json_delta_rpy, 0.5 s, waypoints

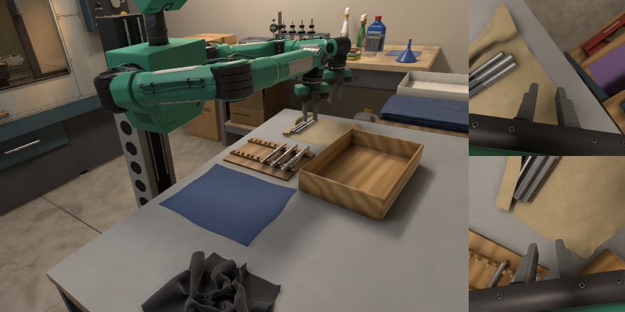R 577 154 94, 1 -1 -100, 82 57 0, 26. L 611 381 94, 1 0 -100, 82 57 1, 26. Base. Camera 858 -877 514, -45 76 -48, 87 48 -6

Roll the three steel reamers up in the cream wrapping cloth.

{"right": {"position": {"x": -78.2, "y": 5.4, "z": -10.4}, "rotation": {"roll": -0.1, "pitch": 0.8, "yaw": 34.2}, "grip": 0.34}, "left": {"position": {"x": -85.6, "y": 4.0, "z": -8.6}, "rotation": {"roll": -0.2, "pitch": 0.3, "yaw": 34.2}, "grip": 0.33}, "base": {"forward": -0.1, "left": 0.2, "turn_left": 0.0}}
